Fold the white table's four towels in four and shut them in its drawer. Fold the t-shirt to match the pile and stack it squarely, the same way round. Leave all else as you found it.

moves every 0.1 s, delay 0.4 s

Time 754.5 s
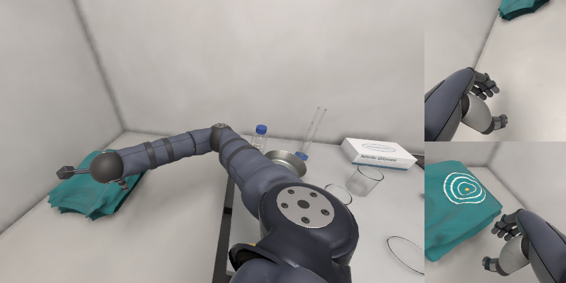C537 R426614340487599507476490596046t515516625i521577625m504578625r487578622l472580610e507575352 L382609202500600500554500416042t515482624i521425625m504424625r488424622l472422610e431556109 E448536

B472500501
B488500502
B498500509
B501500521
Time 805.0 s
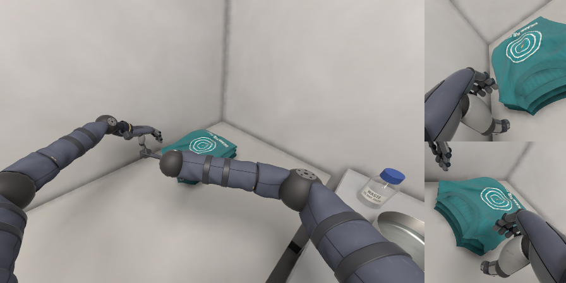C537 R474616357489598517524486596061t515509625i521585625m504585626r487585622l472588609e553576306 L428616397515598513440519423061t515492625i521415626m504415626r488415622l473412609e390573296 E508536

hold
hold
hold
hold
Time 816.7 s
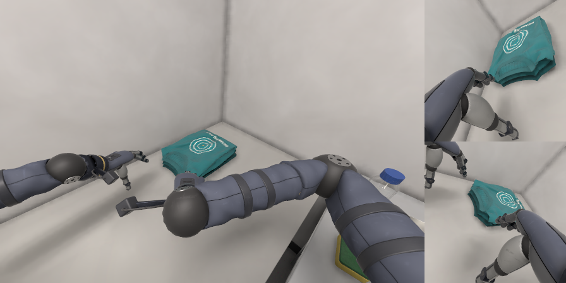C537 R480604316488598516491483598096t515488623i521606624m504606625r487607622l472604602e566568307 L430612347508597523469524408096t522510624i521393624m504392625r487391621l471394601e367560253 E508536

E617542
E638550
E648553
E647553
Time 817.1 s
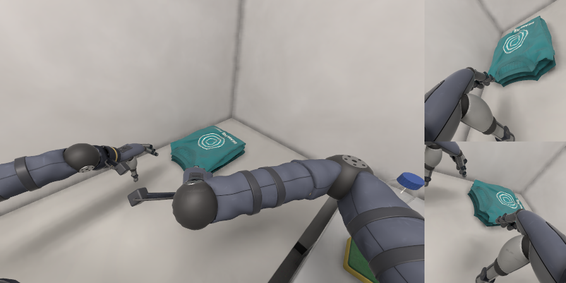C539 R489603318490598517501483599096t515488623i521606624m504606625r487607622l472604602e573567301 L442611354510597522460524412096t515512623i521394624m504393626r487393622l472396602e370560266 E514538

E635549
E613541
E582530
E547517
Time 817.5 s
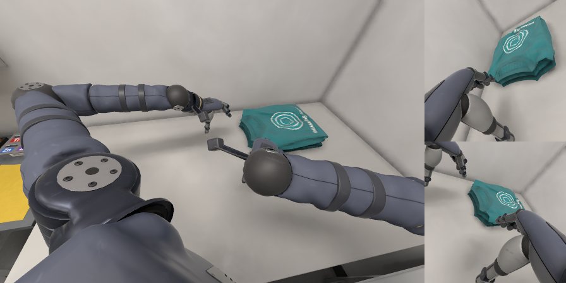C550 R539599313500598520553483583096t515488623i521606624m504606625r487607622l472604602e602563254 L518607369520597513419524446096t515512623i521394624m504393626r487393622l472396602e411555333 E545550

hold
hold
hold
hold
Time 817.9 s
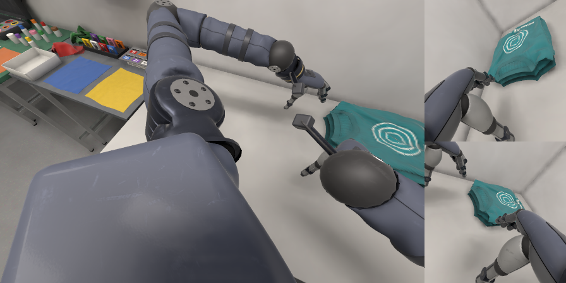C561 R577595286510598517588483545096t515488623i521606624m504606625r487607622l472604602e601559204 L587603344524597501403524494096t515512623i521394624m504393626r487393622l472396602e476551367 E576560

hold
hold
B500500501
B498500509
B494500523
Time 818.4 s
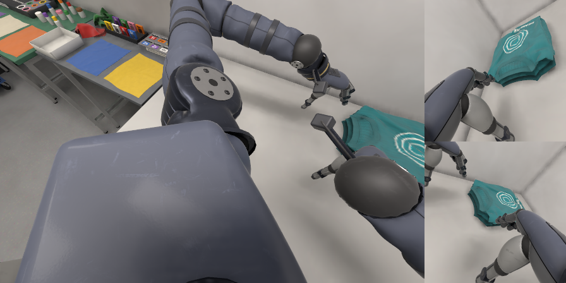C563 R581594281512598516591483538096t515488623i521606624m504606625r487607622l472604602e599558197 L595602338524597500403524501096t515512623i521394624m504393626r487393622l472396602e486551369 E580562

B491500539
R497499501 L496499502500500500500 B488499552
B485499562
R498500501 B483499567
B483499570
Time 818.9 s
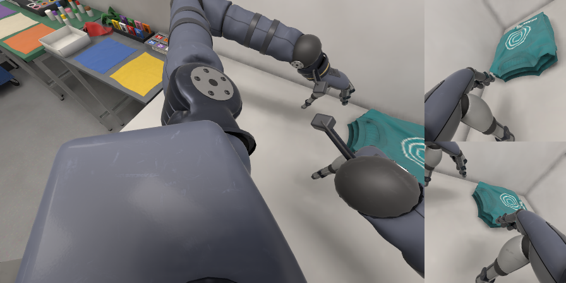C563 R580595281511598517591483538096t515488623i521606624m504606625r487607622l472604602e598558196 L595602338524597500403524502096t515512623i521394624m504393626r487393622l472396602e488551370 E580562

B483499570
B484499566
B486499558
B489499547
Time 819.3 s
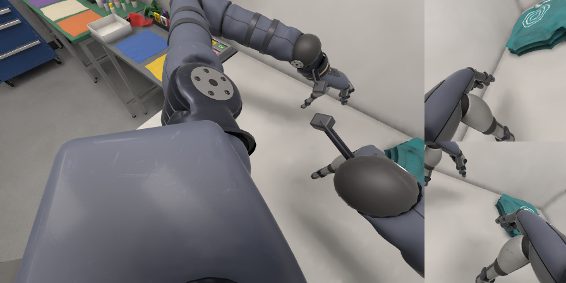C563 R580595281511598516591483539096t515488623i521606624m504606625r487607622l472604602e599558194 L595602339524597500403524502096t515512623i521394624m504393626r487393622l472396602e491551369 E580562

B492500533
R502500498 L502500498 B495500518
B496500506
L502500498 B491500500
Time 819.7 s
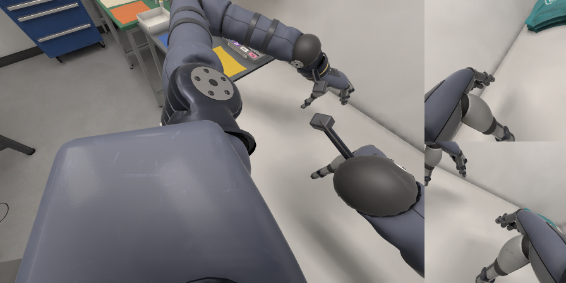C563 R580594281512598516591483538096t515488623i521606624m504606625r487607622l472604602e599558195 L595602338524597500403524501096t515512623i521394624m504393626r487393622l472396602e489551369 E580562

B482500499
B471500500
R496498499 B460500501
R497498499500500499500 B452500501
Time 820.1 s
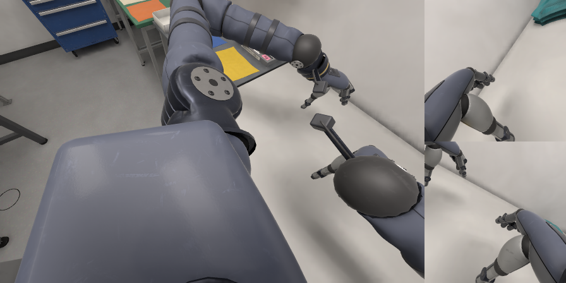C563 R580595281512598516591483538096t515488623i521606624m504606625r487607622l472604602e599558197 L595602338524597500403524501096t515512623i521394624m504393626r487393622l472396602e486551369 E580562

B445500500
B440500500
B436500501
L499499500 B434500501
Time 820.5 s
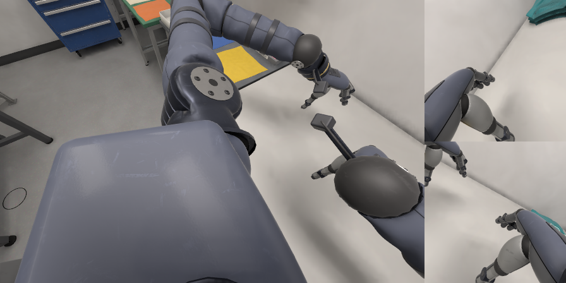C563 R580595281511598516591483539096t515488623i521606624m504606625r487607622l472604602e601558197 L595602338524597500403524502096t515512623i521394624m504393626r487393622l472396602e489551370 E580562

B433500501
B435500501
B439500501
B444500501
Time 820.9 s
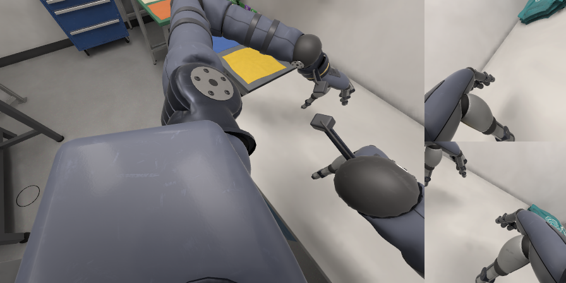C563 R581594281512598516591483539096t515488623i521606624m504606625r487607622l472604602e602558198 L595602338524597500403524502096t515512623i521394624m504393626r487393622l472396602e490551370 E580562

B450500501
B458500500
B467500500
R502501500 B477500500
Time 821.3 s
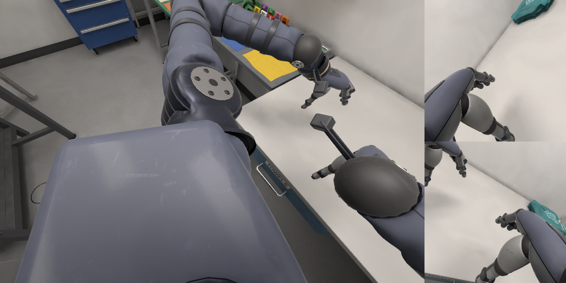C563 R581594281512598516591482538096t515488623i521606624m504606625r487607622l472604602e602558198 L595602338524597500403524502096t515512623i521394624m504393626r487393622l472396602e490551370 E580562

B488500500
hold
hold
hold
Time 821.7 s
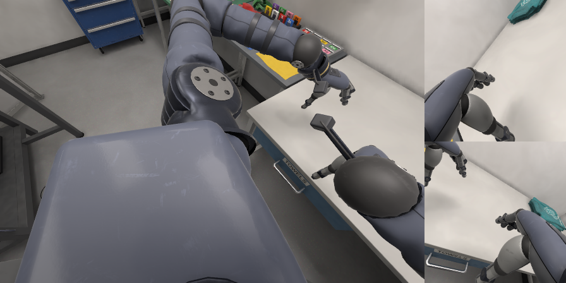C563 R581594281512598516591482538096t515488623i521606624m504606625r487607622l472604602e600558197 L596602338524597500403524502096t515512623i521394624m504393626r487393622l472396602e487551370 E580562

hold
hold
E493498
E474494
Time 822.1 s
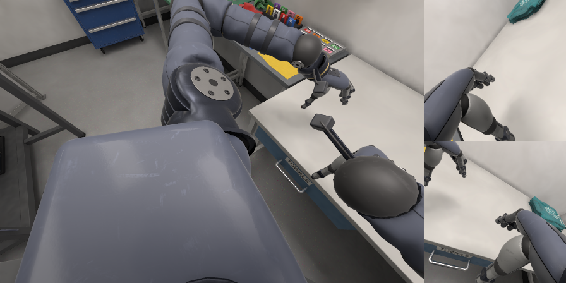C563 R580595281512598516591483538096t515488623i521606624m504606625r487607622l472604602e598558197 L595602338524597500403524502096t515512623i521394624m504393626r487393622l472396602e486551369 E580562

E444487
E411479
E382472
E362467
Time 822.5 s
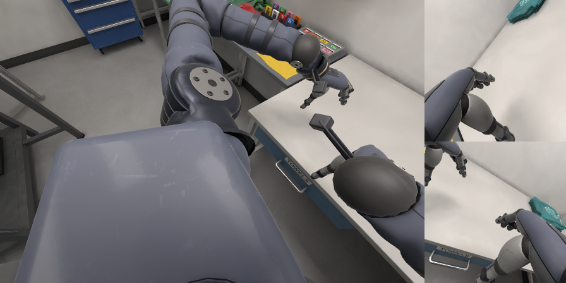C563 R580594282512598517590482540096t515488623i521606624m504606625r487607622l472604602e599558199 L594602340524597500403524500096t515512623i521394624m504393626r487393622l472396602e484551369 E579562

E352465
E353466
E365468
E388473
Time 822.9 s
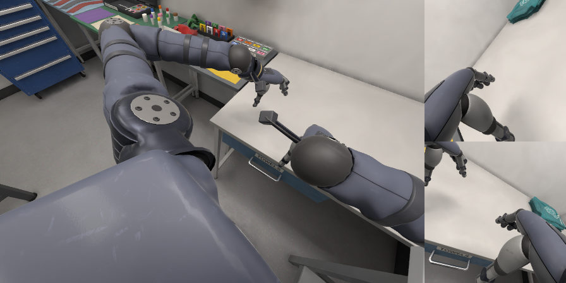C557 R555596306505598520568482571096t515488623i521606624m504606625r487607622l472604602e605560236 L545604365522597509410524463096t515512623i521394624m504393626r487393622l472396602e433553350 E557556

E418481
E453489
hold
hold
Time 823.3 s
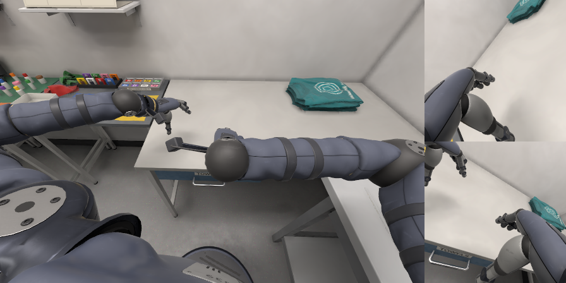C549 R501599320492598519513483598096t515488623i521606624m504606625r487607622l472604602e582563293 L459607362512597520449524417096t515512623i521394624m504393626r487393622l472396602e376556284 E521548

hold
hold
hold
hold
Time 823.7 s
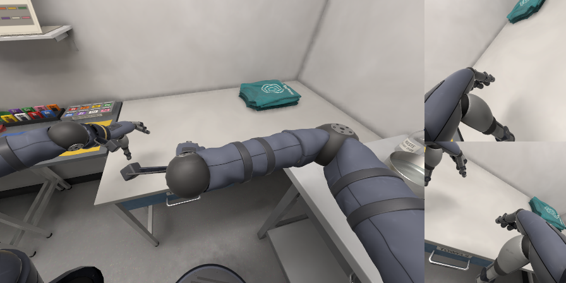C546 R481600317488598516492483598096t515488623i521606624m504606625r487607622l472604602e566564308 L431608349508597523468524408096t515512623i521394624m504393626r487393622l472396602e367557255 E508545

hold
hold
hold
hold
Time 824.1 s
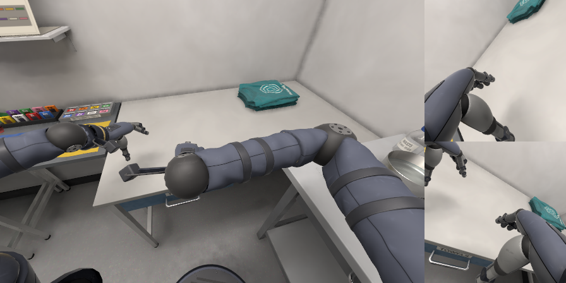C546 R481600317488598516491483598096t515488623i521606624m504606625r487607622l472604602e566564308 L430608348508597523469524408096t515512623i521394624m504393626r487393622l472396602e367557254 E508545

hold
hold
hold
hold
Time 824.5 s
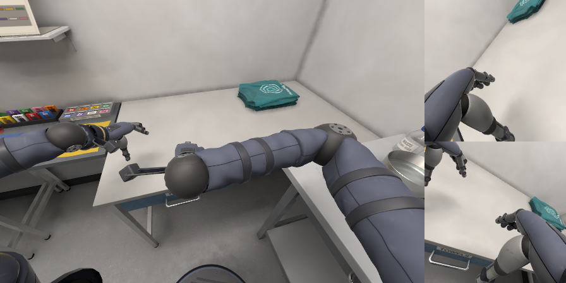C546 R481600317488598516491483598096t515488623i521606624m504606625r487607622l472604602e566564308 L430608348508597523469524408096t515512623i521394624m504393626r487393622l472396602e367557254 E508545

done
